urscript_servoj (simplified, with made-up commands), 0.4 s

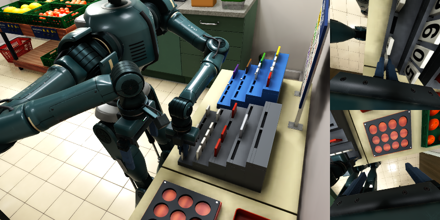R joints 138 89 -123 132 -80 100 -136, 299 -348 283, 0 0 -100, 0 -100 0, 110. L joints 70 -10 -102 83 -109 79 7, 311 -141 50, 0 -1 -100, 100 -1 0, 8. Torso joints 471. Base. Camera 589 -691 756, -41 66 -63, 89 45 -10
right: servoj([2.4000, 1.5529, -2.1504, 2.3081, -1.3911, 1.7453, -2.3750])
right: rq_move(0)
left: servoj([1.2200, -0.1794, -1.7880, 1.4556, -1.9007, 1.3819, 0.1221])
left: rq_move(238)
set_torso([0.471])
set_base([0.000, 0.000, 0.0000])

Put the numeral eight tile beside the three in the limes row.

left: servoj([1.2352, -0.1767, -1.7750, 1.4720, -1.8888, 1.3965, 0.1289])
left: rq_move(255)
